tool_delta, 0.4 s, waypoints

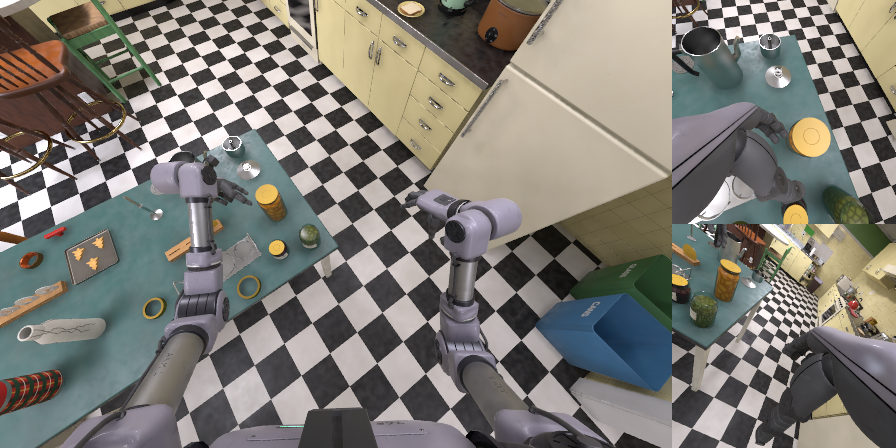R 240 602 252, 0 100 0, -53 0 85, 96, tips 15 -12 123, 26 105 124, 5 106 125, -16 106 122, -40 102 103. L -296 652 347, 66 74 -14, 51 -57 -65, 67, tips 15 -8 124, 24 -89 126, 5 -90 125, -11 -40 65, -27 -37 59. Base. Camera 888, 0 93 37, 100 0 0

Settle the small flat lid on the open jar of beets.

R500500500t500500500i500500500 L480534520501472561501t500501500i500500500m500502500r500500501l500500501
